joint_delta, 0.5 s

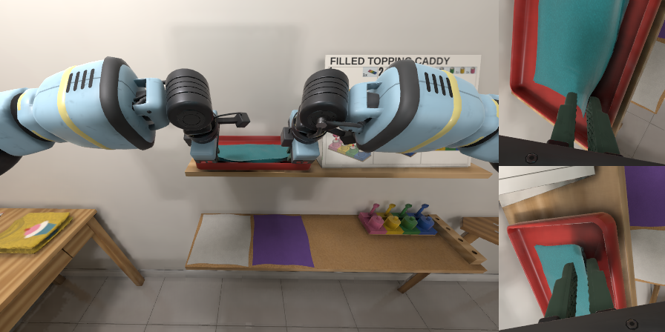R joints 116 33 -89 110 -106 87 -13, 496 -117 477, 58 1 -81, -81 0 -58, 13. L joints 117 30 -91 107 75 -86 -12, 497 96 476, 58 0 -82, -82 0 -58, 13. Torso joints 519. Base. Head 0 34. Camera 96 0 712, 82 0 -57, 0 -100 0

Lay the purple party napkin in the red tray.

R527500520511537535507500 L525504523513536471503500 B500500500
